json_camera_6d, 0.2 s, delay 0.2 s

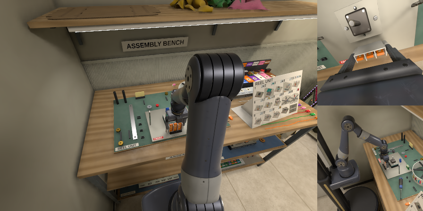R 99 117 764, 1 71 70, 97 -18 17, 92. Base. Camera 688, 0 -72 -70
{"arm": {"position": [0.099, 0.117, 0.764], "rotation": [-0.246, -0.679, 0.691, 0.969, -0.178, 0.169], "gripper": 0.092}, "base": [0.000, 0.000, 0.000]}

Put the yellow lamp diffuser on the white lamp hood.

{"arm": {"position": [0.099, 0.085, 0.735], "rotation": [-0.246, -0.681, 0.690, 0.969, -0.179, 0.170], "gripper": 0.092}, "base": [0.000, 0.000, 0.000]}
